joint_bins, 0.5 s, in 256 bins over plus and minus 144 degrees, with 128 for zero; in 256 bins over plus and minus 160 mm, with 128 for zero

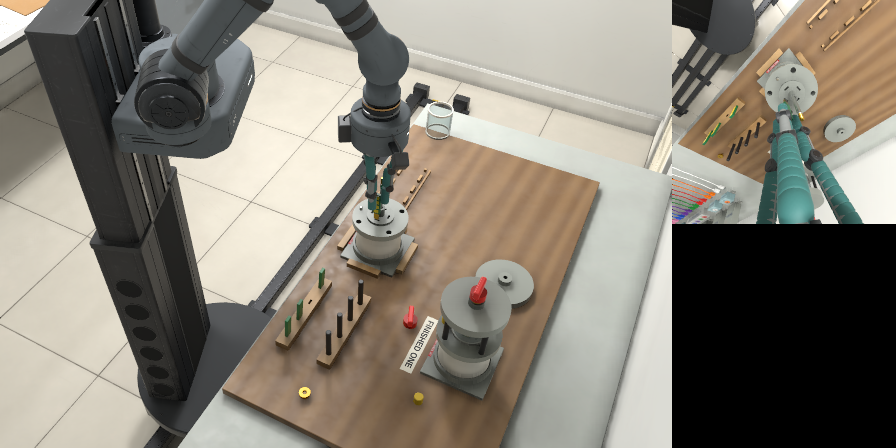R joints 73 -85 32 117 -10 37 -157, 432 -87 186, 0 -1 -100, 34 94 -1, 17. Torso joints 907. Base. Camera 482 -1013 1070, -9 69 -72, 99 13 0

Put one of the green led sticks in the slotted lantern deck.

128 128 129 128 128 127 129 27 128 128 128 128
